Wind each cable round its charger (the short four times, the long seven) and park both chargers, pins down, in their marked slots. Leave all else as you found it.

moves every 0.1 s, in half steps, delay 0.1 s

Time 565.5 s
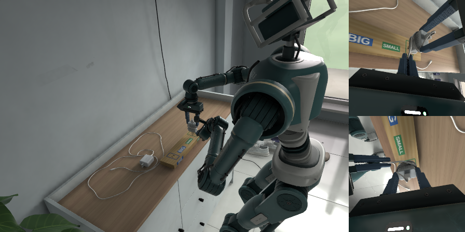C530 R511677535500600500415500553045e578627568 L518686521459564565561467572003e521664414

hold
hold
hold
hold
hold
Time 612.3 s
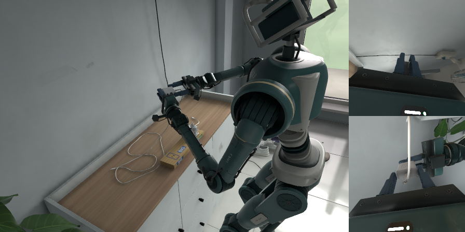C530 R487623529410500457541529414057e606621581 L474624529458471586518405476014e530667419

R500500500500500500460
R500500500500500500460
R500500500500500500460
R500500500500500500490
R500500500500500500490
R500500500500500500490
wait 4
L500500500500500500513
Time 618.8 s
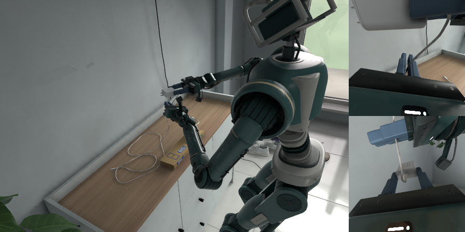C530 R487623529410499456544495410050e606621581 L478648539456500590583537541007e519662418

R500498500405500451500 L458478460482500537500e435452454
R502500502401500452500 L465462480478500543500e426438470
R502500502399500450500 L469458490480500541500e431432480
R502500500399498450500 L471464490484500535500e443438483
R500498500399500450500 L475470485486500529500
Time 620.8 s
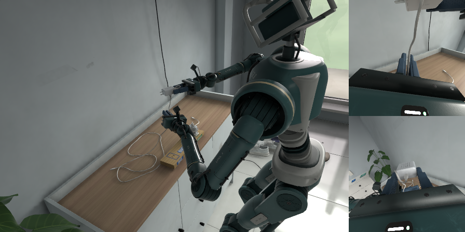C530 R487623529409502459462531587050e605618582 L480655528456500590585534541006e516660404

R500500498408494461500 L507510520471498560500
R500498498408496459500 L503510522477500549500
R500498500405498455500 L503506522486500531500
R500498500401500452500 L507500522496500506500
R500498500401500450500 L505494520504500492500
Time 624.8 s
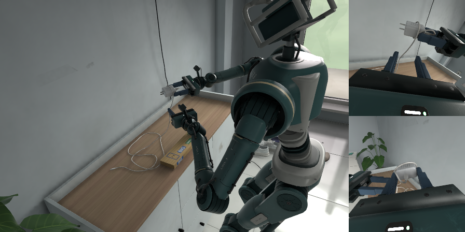C530 R487623529410500457459471586050e606621582 L490641512458498591590488541044e519659390

L484474493557516417500
L480476497557516417500
L480476497557516417500
L480476495557514419500
L476476501554514425500
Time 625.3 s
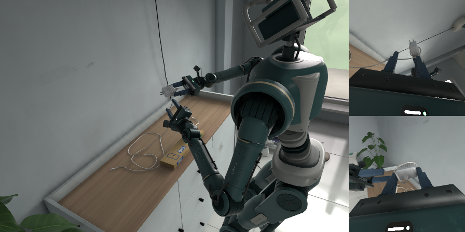C530 R487623529410500457459471586050e606621582 L486634510462479590551414502044e531665392

L473476518543512439500
L472476530530508458500
L478482535513502481500
L486490529
hold
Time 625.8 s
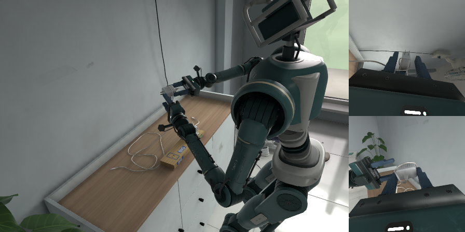C530 R487623529410500457459471586050e606621582 L480629517458470586512405473044e535669405

L498500502
hold
hold
L495494512500500500482
L487488527
L480484541
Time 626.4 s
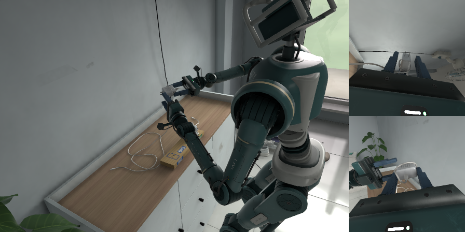C530 R487623529410500457459470586050e606621582 L479628518458470586513404473042e534669407

L477482547
L482486539
L489492525
L495496510
hold
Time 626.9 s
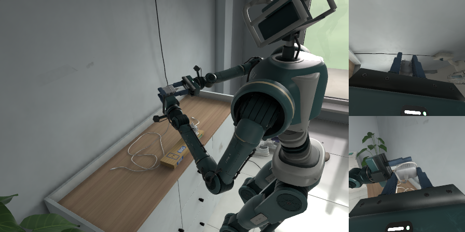C530 R487623529410500457459471586050e606621582 L474624529458470586513404473026e528666418

L500500500
L500500500500500500474
hold
hold
hold
hold
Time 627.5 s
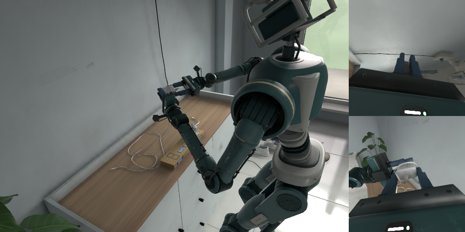C530 R487623529410500457459471586050e606621582 L474624529458470586513404473014e528666418

hold
hold
hold
R500498500500500500514
hold
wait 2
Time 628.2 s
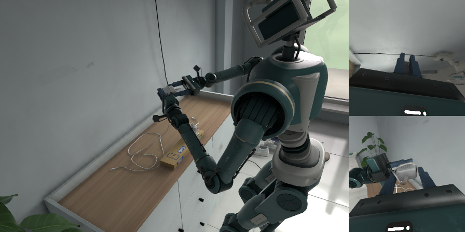C530 R487623529410500457459470586063e606620582 L474624529458471586513404474014e528666418

hold
hold
R500500500500498500514
hold
R500500498500500500500
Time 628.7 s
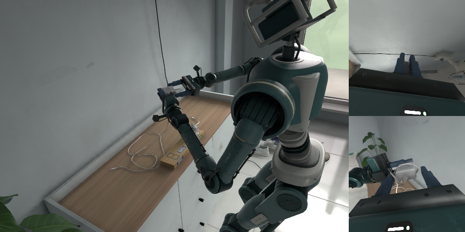C530 R487623530410500457459470586077e606621581 L474624529458471586513404474014e528666418

R500500498
R500500498506500504500
R500500500521498511500
R500502500541498522500
R500502500564498532500
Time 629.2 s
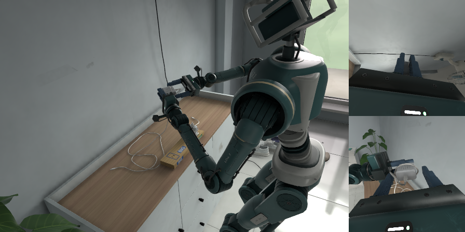C530 R487623529410500456461453579078e606624580 L474624529458470586513404474014e528666418

R500500498580500542500
R500498498595500549500 L498500498
R500500500589500543500 L496500498
R500502500564502530500 L494498498
R500500500547504521500 L494498496
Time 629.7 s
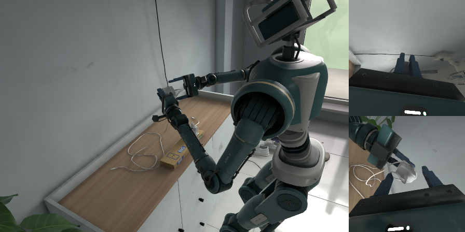C530 R487623529410500456490403522078e607629578 L473624529458471586513404474014e527666418

R498500502543506518500 L492498496
R498500502543506518500 L492498496
R500500500559506525500 L490500495
R500498500584504537500 L485500491
R500500500601500542500 L481498489
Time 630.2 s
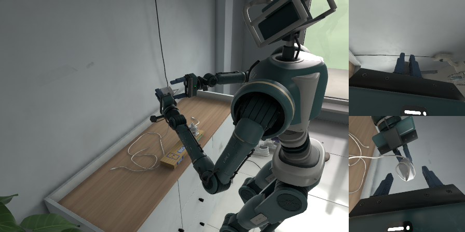C530 R487623529408502461508403477078e607633576 L471624527458471586513404474014e526666417

R500500502607498546500 L479498491
R500500500607496548500 L486500495
R500500500605492550500
R500500500603490550500
R502500500601492550500 L500500500
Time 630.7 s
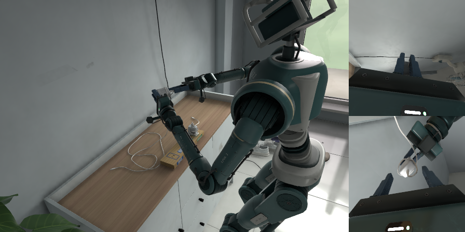C530 R487623529409500458542489410078e606623581 L467624526458471586513404474014e522664415

R502500500601496550500
R500500500603498552500
R500500500605500552500
R500500500603502550500
R500500500603502552500
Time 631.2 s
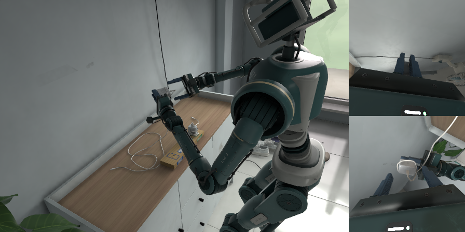C530 R487623529410499456528576442078e606622581 L467624526458471586513404474014e522664415

R500500500603500552500
R500500500603500550500
R500500500603500552500
R500498500601500552500
R500500500603500552500
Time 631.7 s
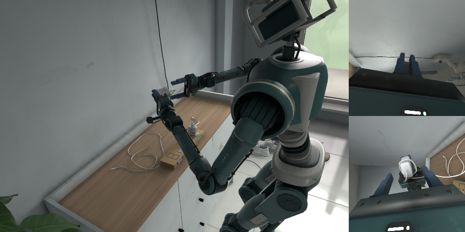C530 R487623529410499456483593534078e606623581 L467624526458471586513404474014e522664414

R500500498603500550500
R500500498603500550500
R500500500603500552500
R500500502601500552500
R500500500603500552500
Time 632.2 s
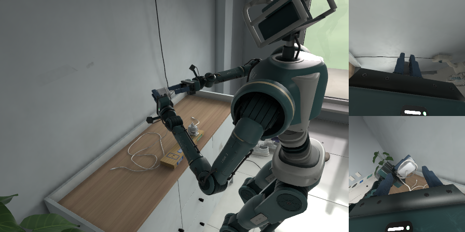C530 R487623529410500456456509589078e606623581 L467624526458471586513404474014e522664414

R500500500603500552500
R500498498603500552500e503532486
R500500500603500552500
R500500500603502550500e503524488
R500502500603504548500e502514492
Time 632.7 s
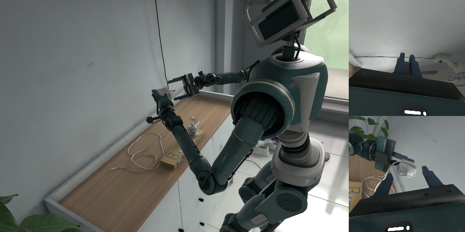C530 R487623529410500456476416548078e607630578 L467624526458471586513404474014e522664414

R500498500605506548500
R500500500605508544500
R500500502605506544500
R500500502607502544500
R500498500605496546500
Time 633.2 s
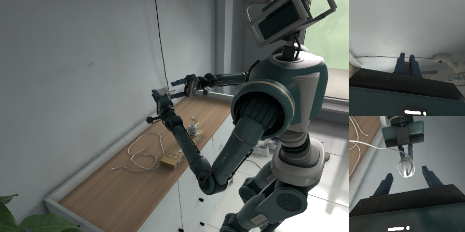C530 R487623529408502462518413453078e607633576 L467624526458471586513404474014e522664414

R500500498605492548484
R500500500603492550500
R502502500603492550500
R502502500586494541500
R500500500564498530500
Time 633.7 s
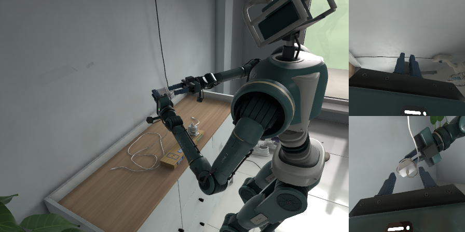C530 R487623529410500457543503410062e606623581 L467624526458471586513404474014e522664414

R500500500539500518500
R500500500516502507500
hold
R500500500498500500500
hold
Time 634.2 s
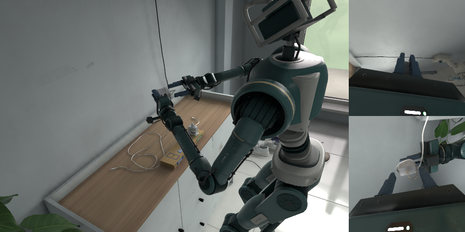C530 R487623529410500457541530414062e606622581 L467624526458471586513404474014e522664414

R500500500498500500494
L502498500
L506498502
L510500503
L512500505
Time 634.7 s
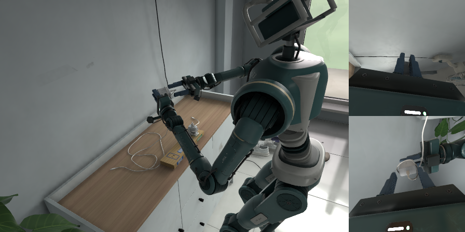C530 R487623529410500457541529413056e606623581 L468624526458471586513404474014e523664415

L510498505
L510498505
L512500505
L512500505
L512500505
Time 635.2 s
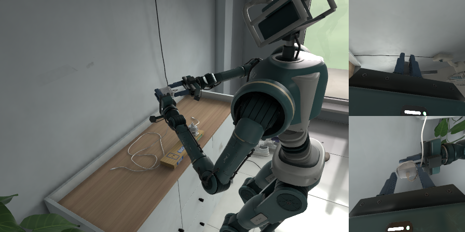C530 R487623529410500457541529414056e606622581 L471624527458471586513404474014e526665416

L512500505
L510500505
L510500505
L508500506
hold
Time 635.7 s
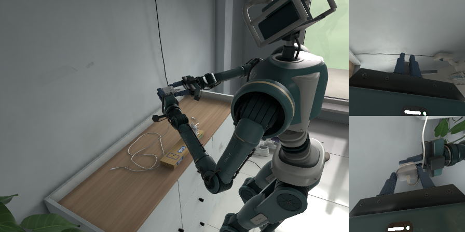C530 R487623529410500457541529414056e606622581 L473624529458470586513404473014e527666418

L502498502
R498500498500500500460
R498498498500500500460
R500498498500500500490
R500500500500500500490
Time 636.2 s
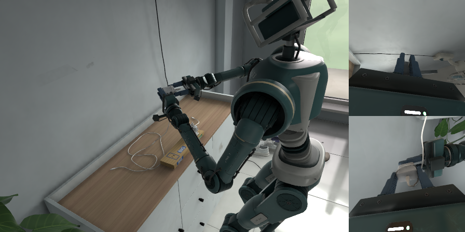C530 R487623529410500457541529414052e606622581 L474624529458471586513404473014e528666418

R500500500500500500490
R498500500500500500490
hold
hold
R500500498
hold
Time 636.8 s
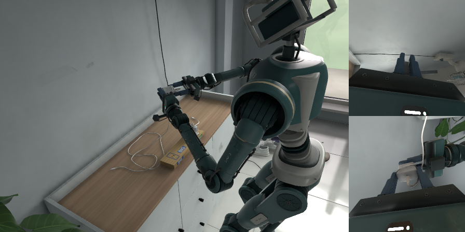C530 R487623529409500457541529413052e606623581 L474624529457471586513404474014e528666419

hold
L502500500500502500513
hold
hold
hold
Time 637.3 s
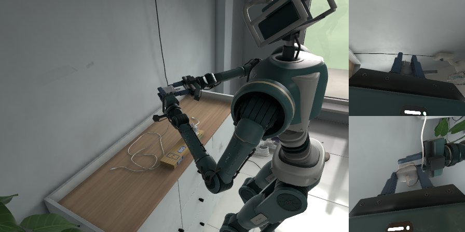C530 R487623529410500457541529414052e606623581 L474624529458471586512404473027e528666418

L502502494500500500533
L513510473
L527520446498498504500
L542530426491496515500
L548536423480494529500
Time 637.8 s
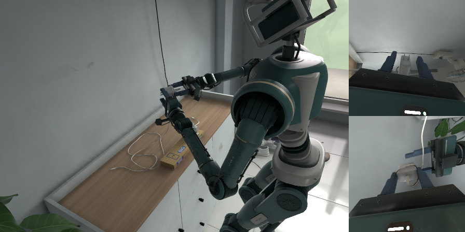C530 R487623529410500457541529414052e606622581 L480628518458471586517404476060e533668407

L543534451463490554500
L537532482450486577500
L530530498445484585500e474484463
L526528501443484585500e470482472
L526528501443484585500e466480474
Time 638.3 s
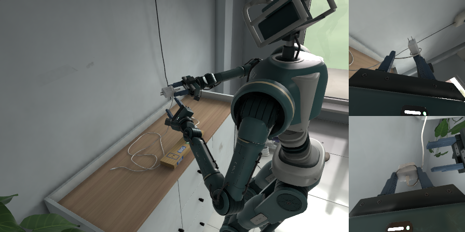C530 R487623529410500457541529414052e606623581 L489637512463485592574436520060e530664392

L524528501445484583500
L520526499450486575500
L518520499459488562500
L514516499471492546500
L510510499480494529500
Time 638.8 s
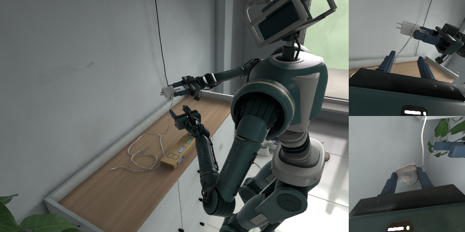C530 R487623529410500457541529414052e606623581 L494643511457498590590506543060e522660388

L504504500489498515500
L500502500496500504500
hold
hold
L484500509491500519486
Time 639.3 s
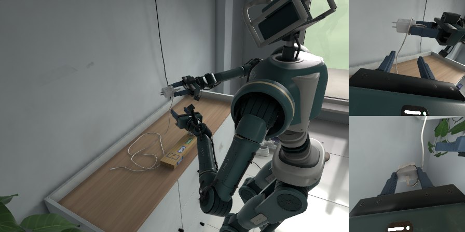C530 R487623529410500457541529414052e606623581 L495644511456500590589514543060e521659388

L465500522482500537500
L446500543477500547500
L437500560477498547500e441474555
L446498569486500531500e460486566
L462500568495500510500
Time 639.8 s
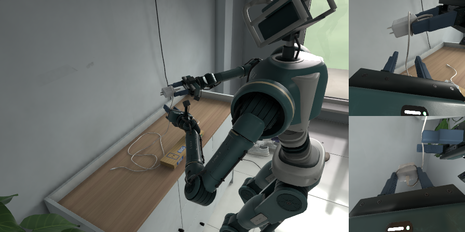C530 R487623529410500457541529413052e606623581 L481643523456499590577552538046e508653399

L475500554
L484500537500500498463
L497500522
L509500512
L512502505
